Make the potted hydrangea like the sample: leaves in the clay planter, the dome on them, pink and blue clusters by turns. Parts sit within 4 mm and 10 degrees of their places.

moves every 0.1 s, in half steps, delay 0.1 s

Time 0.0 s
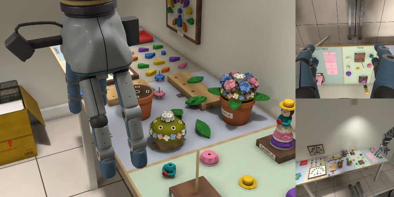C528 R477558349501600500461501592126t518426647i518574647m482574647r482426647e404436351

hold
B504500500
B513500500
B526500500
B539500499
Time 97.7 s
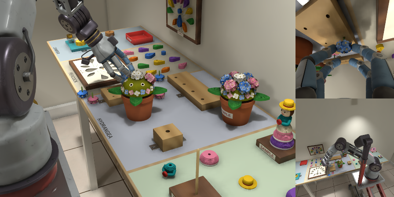C528 R474623532560580499503499600029t518476646i518522646m482517645r482483646e432500475

R518396455517532522500
R522400441519542526500
R527410430520548529500
R532422421520552533500
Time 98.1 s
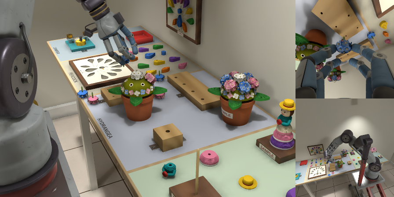C528 R477602522546589497530488595029t518477646i518522646m482517645r482483646e437481460

R534438413517554534500
R538456404513556532500
R539478397509556531500
R539502395505556531500
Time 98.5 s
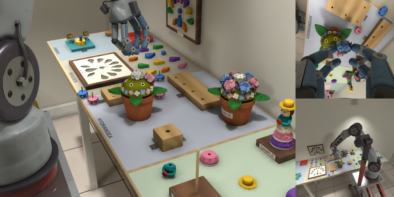C528 R484590502521598495567489573029t518477646i518522646m482517645r482483646e446467441

R538524399500550526500
R536544407498544522500
R528548428500532516500
R518538452498520511500
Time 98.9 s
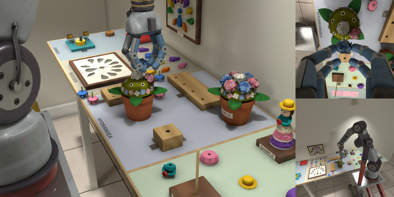C528 R491596481500600493589503545029t518477646i518522646m482517645r482483646e456464431

R508522475
R503510490499502502500
hold
hold
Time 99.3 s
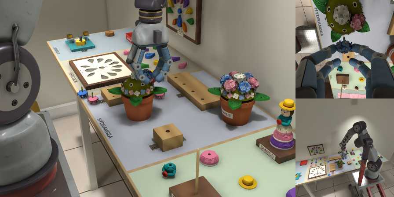C528 R493601476496600493592507539029t518477646i518522646m482517645r482483646e460466431

R500504504
R499510509
R498516511500502500500
R495520511
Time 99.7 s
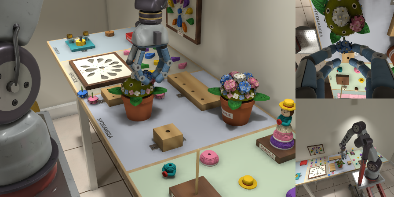C528 R493602477496600492592507539029t518477646i518522646m482517645r482483646e461466432

R491524515500504500500
R488526516500506500500
R486524512500512500500
R487516506502516501500
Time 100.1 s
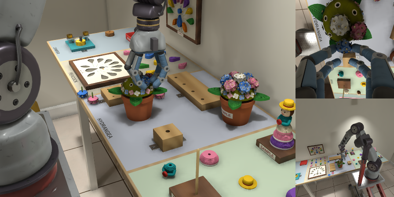C528 R491607480495600492593507535029t518477646i518522646m482517645r482483646e462469436

R492508502
R497502501500504500500
R500500500
hold
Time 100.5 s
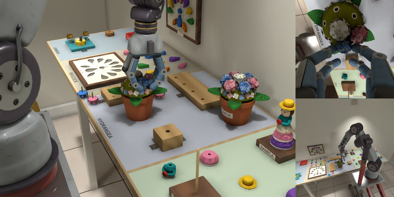C528 R489609481495600493595507529029t518477646i518522646m482517645r482483646e462470438

Rt500503500i501495499
hold
Rt500501500i500497499
Rt500500499i500501500
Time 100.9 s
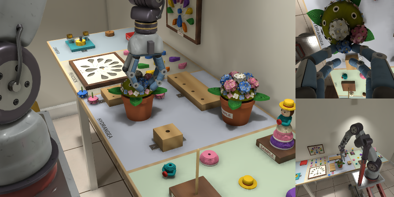C528 R489609480495600493595507529029t518476647i518522646m482517645r482483646e462470438

Rm500501500r500499500
Rt500499500i500501500
Rt500499500i500501500m500502500r500498500
Rt500498500i500501500m500502500r500498500
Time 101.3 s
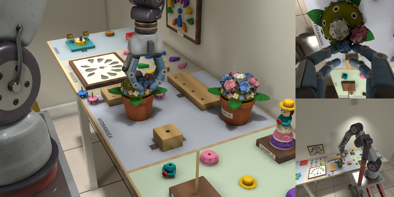C528 R489609480495600493595507529032t518475646i518523646m482518645r482482646e462470438

Ri500501500
Ri500502500m500504500r500496500
Rm500505501r500495501
Rt500501501m500505501r500495501
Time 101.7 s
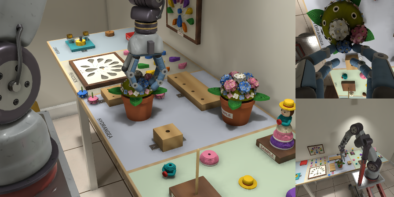C528 R489609480495600493595507529035t518474646i518525647m482520645r482479646e462470438

R500496500m500504501
R501490498r500498500
R503478495
R506466490r500499500
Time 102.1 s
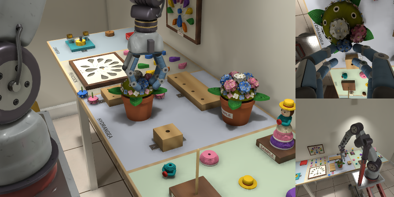C528 R490607480495600493595507529035t518475647i518525647m482525646r482475646e462470437

R506464490
R504472493
R502484497
hold
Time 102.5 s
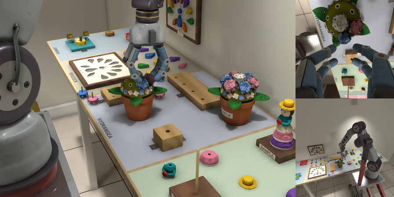C528 R491601478495600493595507529035t518475647i518525647m482525646r482475646e460466432

hold
R490496508500504500500t501498500i500501500m500502500r500498500
R477492519500510500500t501497500i500503500m500504500r500497500
R455490536498522499500t500497500m500503500r500497500
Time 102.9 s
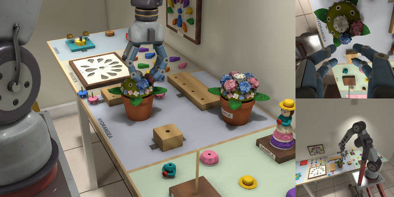C528 R489600479495600493596507527036t518474647i518526647m482526646r482474646e459466432

R438490549497536501500
R425494557496550500500
R420502559496558500500
R419514560497562498500
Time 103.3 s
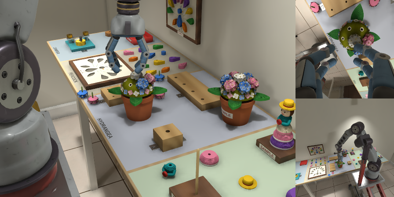C528 R475598490493599493600507497041t518472647i518528647m482528646r482472646e453466436

R423526556494566499500
R429538555494568499500
R433548553494568499500
R435558549496566500500
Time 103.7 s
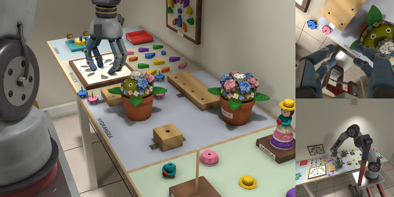C528 R459605503491599492586504450041t518472647i518528647m482528646r482472646e447471446

R441568543496562500500
R448572539496552500500
R457570532496542500500
R469554523498528499500
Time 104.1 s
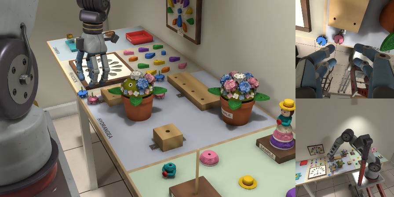C528 R446619512488599493558501419041t518472647i518528647m482528646r482472646e442481459

R482534515498516499500
R491516506
R499506502500502500500
hold
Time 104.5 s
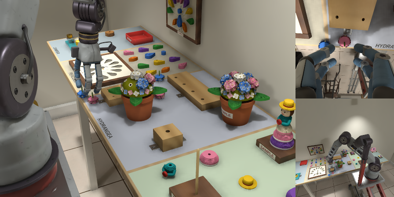C528 R443626515488599493549499413041t518472647i518528647m482528646r482472646e441487465

hold
R498508499502502501500
R497520498500504500500
R495536497500504500500
R495546497500506500500
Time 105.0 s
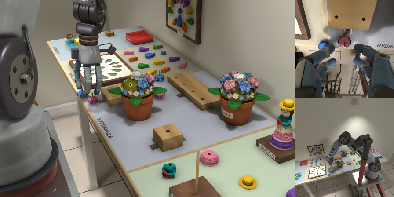C528 R442628515488599493547500412041t518472647i518528647m482528646r482472646e441488466

R497542498
R498528499
R500514500
hold
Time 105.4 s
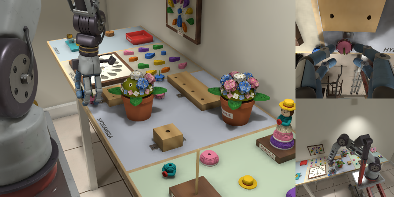C528 R441636514488599493545500411041t518472647i518528647m482528646r482472646e441494470

hold
hold
Rt500504500i500496500m500497500r500503500
Rt500506500i500495500m500495500r500505500
Ri500495500
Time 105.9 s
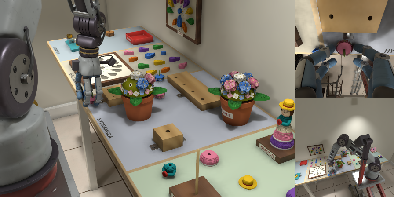C528 R442637514488599494545500411037t518473647i518527647m482527646r482473646e441494470

Rt500504500i500495500m500496500r500505500
Rt500503499i500497499
Rt500504499i500495499m500496499r500504499
R500498500t500505499i500494499m500495499r500504499
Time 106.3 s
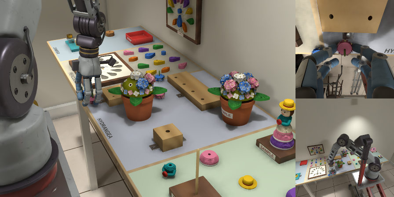C528 R442637514488599494545500411030t518478647i518523647m482523646r482478646e441494470

R500492500i500494499
R503476499500498500500
R508456498500496500500
R522434490501490498500i500495499m500501500
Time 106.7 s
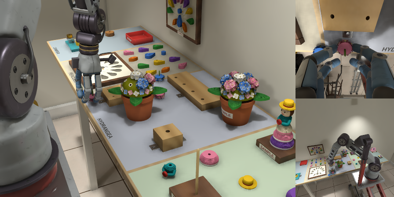C528 R442633514488599494546500411028t518478647i518523647m482518645r482481646e441492469

R539418479501480498500t500503499i500496499r500499500
R554410470502474501500t500502499i500497499m500502500r500498500
R564414464500470500500m500502500
R570422458501466498500i500496499
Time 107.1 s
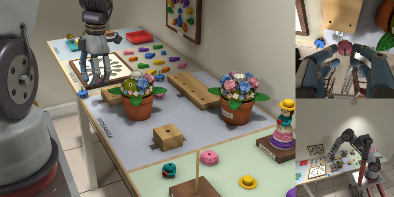C528 R451615509489599493559501419029t518478647i518523647m482520645r482480646e444481458

R576430455501464498500t500504499i500494498m500499500r500501500
R584442451501462498500m500498500r500502500
R588454448501460498500
R592466446498460499500
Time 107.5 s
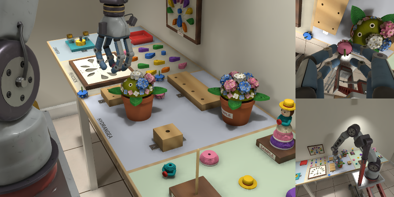C528 R469601499493599492579501438028t518478647i518523646m482519645r482481646e449471445

R594482445498458499500
R597500444498458499500
R595516443498458499500
R592532446498458499500
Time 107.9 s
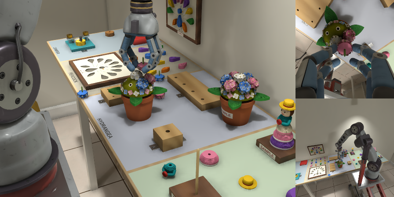C528 R490599486496599489594500465028t518478647i518523646m482518645r482482646e457468437

R587546450499458497500
R583558452498460499500
R576570455498464499500
R569576460498468499500
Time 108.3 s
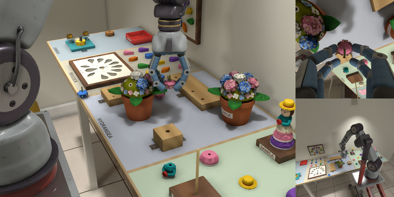C528 R509609475499599488600500495028t518478647i518523646m482518645r482482646e469473437

R561578465498470499500
R552574468498476499500
R541564476500482500500
R528548484500488500500
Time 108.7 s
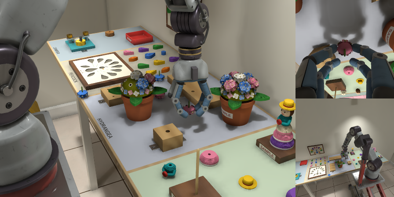C528 R521626468502599486599500516028t518478647i518523646m482518645r482482646e482483440

R521536489498492499500
R511528493499494497500
R508528495501496498500
R504524498
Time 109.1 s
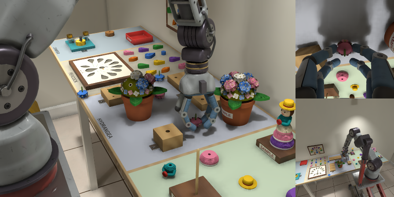C528 R525634465503599486598500522028t518478647i518523646m482518645r482482646e488489441

R503516499
R500508500
hold
R500500500
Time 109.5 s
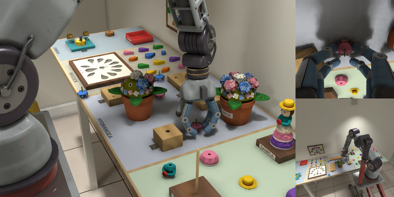C528 R526637465503599487598500522028t518478647i518523646m482518645r482482646e490492442

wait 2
Rt500502500i500497500
Rt500499500i500499500
Ri500501500m500501500r500499500
hold
Rt500499500i500501500m500502500r500498500
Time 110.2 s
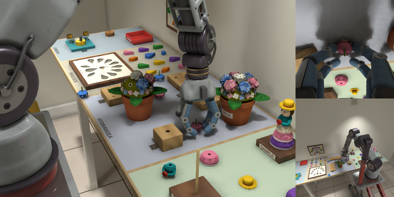C528 R526637465503599487598500522030t518477647i518523647m482519645r482482646e490492442

Ri500502500m500502500r500498500
Rt500496500i500504500m500505500r500495500
Rr500495500
Ri500502500m500505501r500495501
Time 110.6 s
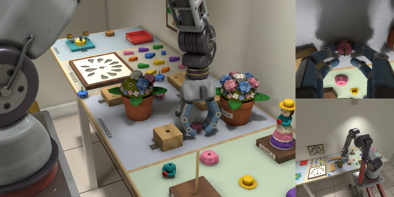C528 R526637465503599487598500522036t518474647i518526647m482522646r482478646e490492442

hold
Rm500503501r500498501
hold
R499498502503500502500r500499500
R499494506510500503500r500499500
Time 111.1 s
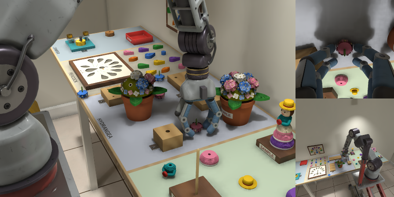C528 R526637465503599487598500522039t518473647i518527647m482526647r482474647e490492442

R497486512520500505500
R496478518531500507500
R496478518534500506500
R498482515525500506500
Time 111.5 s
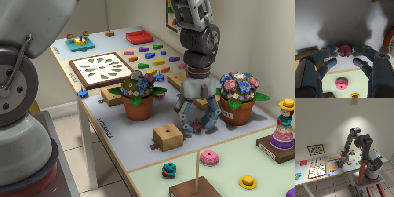C528 R525634468499600501598500522039t518473647i518527647m482527647r482473647e490489438

R499490509514500504500
R500496504
R499500502503500499500
hold
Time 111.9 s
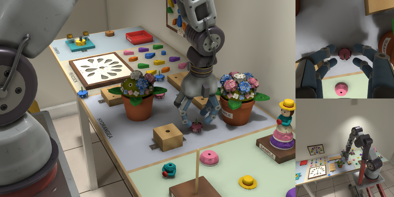C528 R525631471497599513598500522039t518473647i518527647m482527647r482473647e491486434

hold
hold
Rt500504500i500496500m500497500r500504500
Rt500506500i500495500m500495500r500505500
Rt500506500i500495500r500505500
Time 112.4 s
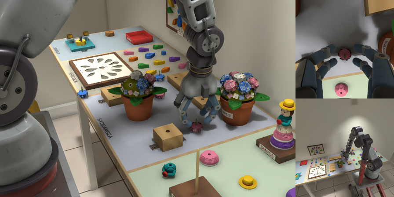C528 R524631471497599514598500522035t518475647i518526647m482526647r482475647e491486434

Rt500506500i500495500m500495500r500505500
Rt500506500i500495500m500495500r500505500
Rt500506500i500495500m500495500r500505500
Rt500506500i500495500m500495500r500505500
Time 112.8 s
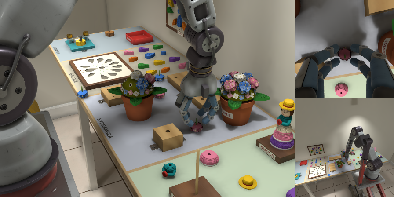C528 R524631471497599514598500522022t518482647i518520647m482520647r482481647e491486434

Rt500506500i500495500m500495500r500505500
Rt500506500i500495500m500495500r500505500
Rt500506500i500495500m500495500r500505500
Rt500506500i500495500m500495500r500505500
